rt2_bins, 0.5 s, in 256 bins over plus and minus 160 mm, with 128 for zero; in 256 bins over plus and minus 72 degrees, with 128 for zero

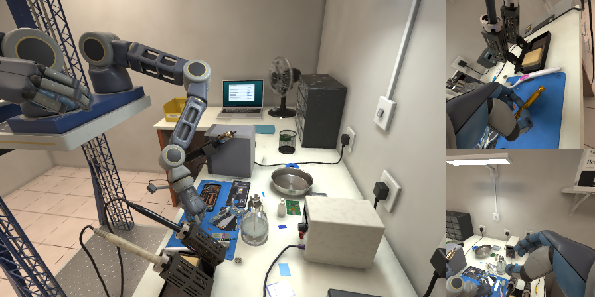R 522 -359 445, 18 72 -67, 98 -13 12, 26, tips 13 20 104, 20 59 105, 5 59 105, -9 33 55. L 596 -182 16, -2 -4 -100, -81 59 0, 1, tips 15 -27 90, 16 -44 91, 6 -37 53, -9 -36 47. Camera 813 -630 516, -21 87 -45, 98 20 -6

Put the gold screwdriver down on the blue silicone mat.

0 128 128 128 128 128 128 170 128 128 128 128 128 128 128 128 128 128 128 128 128 128 121 128 128 128 255 128 128 128 128 128 128 128 128 128 128 128 128
